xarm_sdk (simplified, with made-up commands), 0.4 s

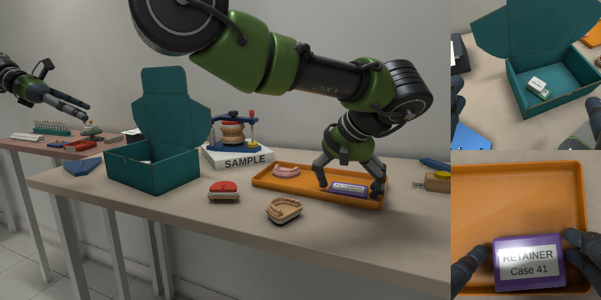R 363 -556 27, 39 -15 -91, -35 -94 1, 83, tips 0 -50 145, 12 49 147, -12 50 146. L 441 87 189, 46 -68 -57, -83 -56 0, 126, tips 0 75 145, 12 -74 147, -12 -74 147. Base. Camera -229 -404 287, 94 17 -29, 16 -99 -6
right.set_servo_cartesian([362.8, -556.1, 27.4, 179.4, -24.9, -20.0])
right.set_gripper_position(557)
right.move_thumb(0.0, -50.4, 145.4)
right.move_index(11.5, 48.7, 147.0)
right.move_middle(-11.5, 49.9, 146.3)
left.set_servo_cartesian([440.8, 86.7, 189.1, 179.9, -55.2, -55.9])
left.set_gripper_position(850)
left.move_thumb(0.0, 75.2, 145.4)
left.move_index(11.5, -74.1, 146.5)
left.move_middle(-11.5, -74.1, 146.5)
base.move(0.0, 0.0, 0.0)

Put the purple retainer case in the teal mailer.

right.set_servo_cartesian([362.8, -556.9, 25.5, 179.3, -24.9, -19.9])
right.set_gripper_position(504)
right.move_thumb(0.0, -45.9, 145.4)
right.move_index(11.5, 45.2, 146.4)
right.move_middle(-11.5, 44.4, 146.3)
left.set_servo_cartesian([440.9, 86.8, 189.1, 179.9, -55.3, -55.9])
